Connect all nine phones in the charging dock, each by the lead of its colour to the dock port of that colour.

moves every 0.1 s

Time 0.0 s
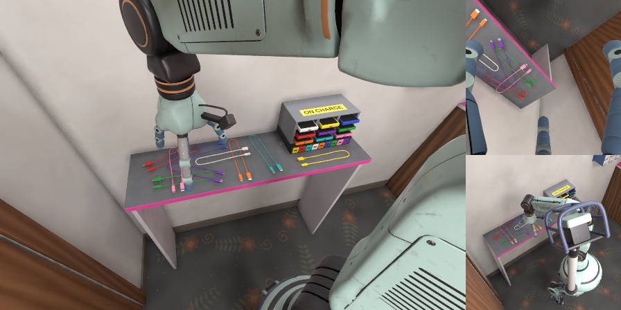C547 R476583328499600501418500442142t500418647i571541647m429541647e538509268 E465547

Rt500501500i499499500m501499500
Rt500504500i494496501m506496501
Rt500522506i477487506m523487506
Rt500528506i476486505m524486505
Rt500525504i476486503m524486503
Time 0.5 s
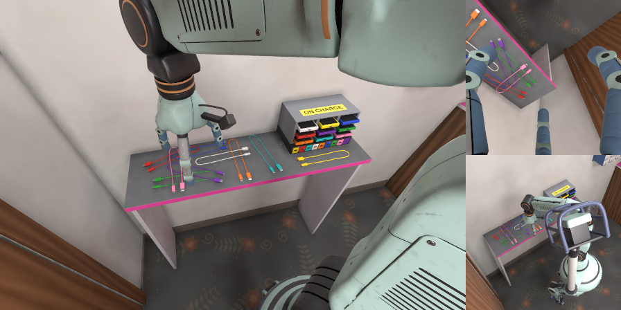C547 R476583328499600501418500442107t500437652i553530651m447530651e538509268 E465547

Rt500515501i476486500m524486500
Rt500511498i476486497m524486497
Rt500509497i477487495m523487495
Rt500512496i482490495m518490495
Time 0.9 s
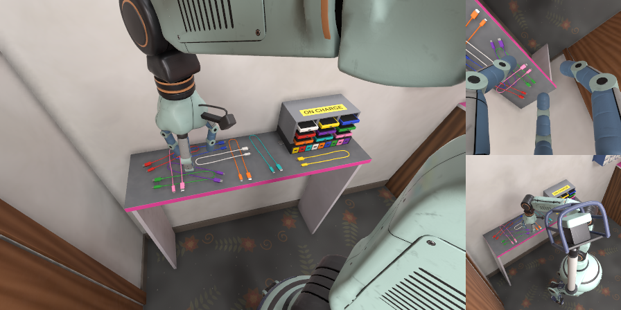C547 R476583328499600501418500442050t500456651i524514650m476514650e538509268 E465547

Rt500512496
Rt500508497
hold
hold
B500500499
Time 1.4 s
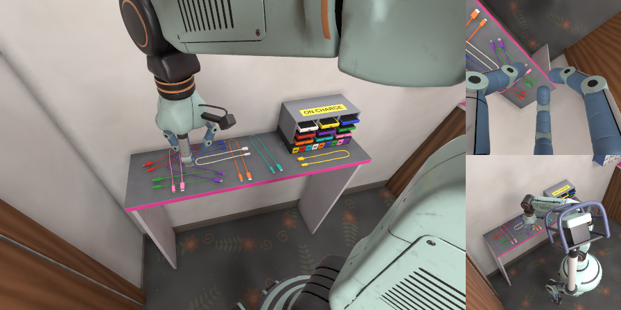C547 R476583328499600501418500442027t500468647i514508647m486508647e538509268 E465547

B503503490
B507507475
B511512458
B515515445
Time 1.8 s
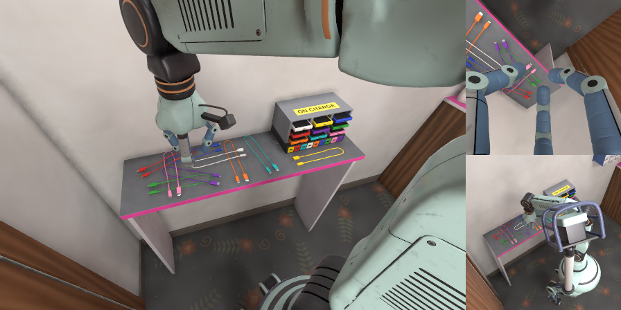C547 R476582328499600501418500442027t500468647i514508647m486508647e538509268 E465547

B517517436
B518518434
B518518433
B517517439
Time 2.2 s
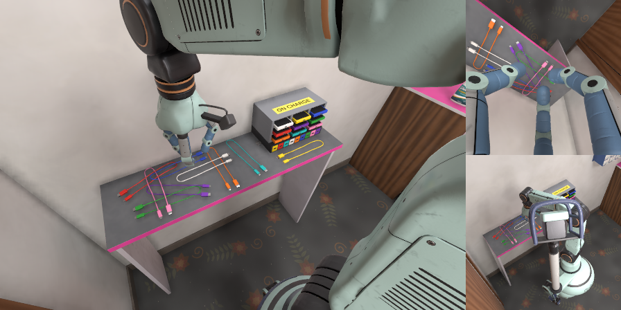C547 R476583328499600501418500442027t500468647i514508647m486508647e538509268 E465547

B514514450
B510510463
B505505479
hold
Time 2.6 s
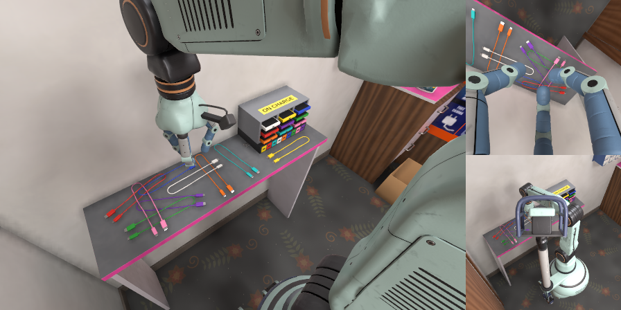C547 R476583328499600501418500442027t500468647i514508647m486508647e539509268 E465547

hold
hold
hold
hold
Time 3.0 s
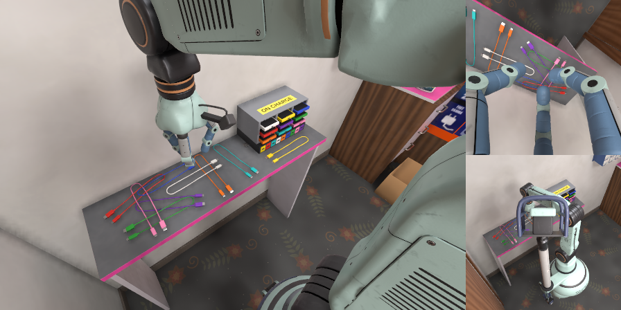C547 R476583328499600501418500442027t500468647i514508647m486508647e538509268 E465547

hold
hold
E507501
E528504
E555507
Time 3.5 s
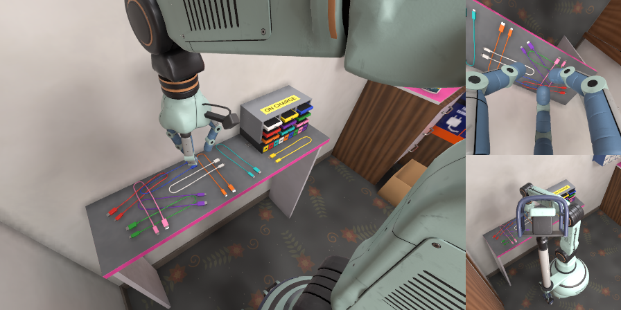C547 R479582329499600501416500445027t500468647i514508647m486508647e539509267 E467548

E573510
E571510
E548507
hold
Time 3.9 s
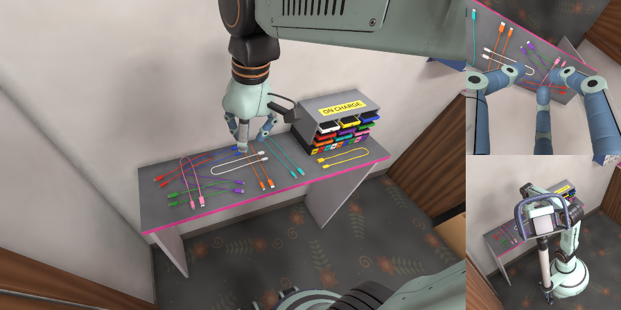C550 R508582331500600501404500471027t500468647i514508647m486508647e548508254 E483550

hold
hold
hold
hold
hold
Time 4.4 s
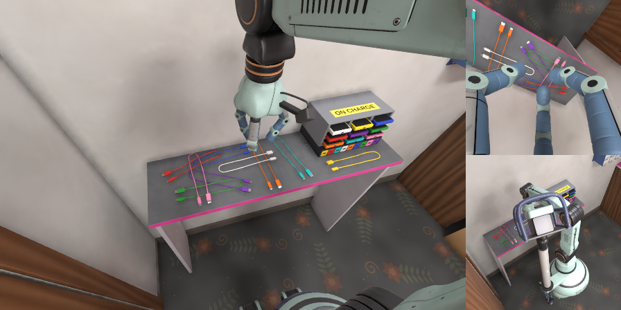C550 R511582330500600501403500474027t500468647i514508647m486508647e549508253 E485550

R505494502501504500500
R511490504502510501500
R517499506501519500500
R522512508499527499500
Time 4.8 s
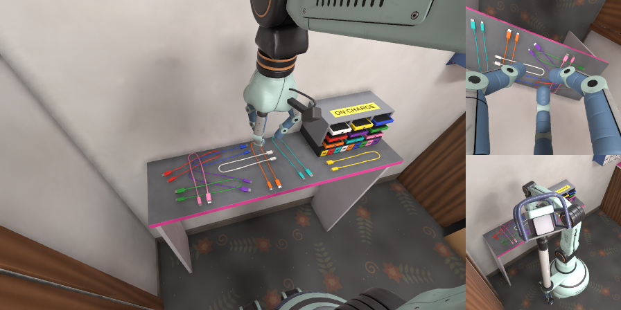C550 R516581333500600502400500495027t500468647i514508647m486508647e549508252 E485550

R523519510498530499500
R522519509497531498500
R521518508498531498500
R520518507499531498500
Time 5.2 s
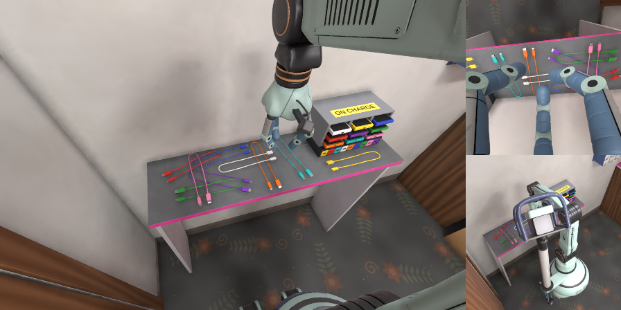C550 R526589336501600498409502541027t500468647i514508647m486508647e547508255 E485550

R520517506499531498500
R519516507499531498500
R518516507499530499500
R517516507499530499500
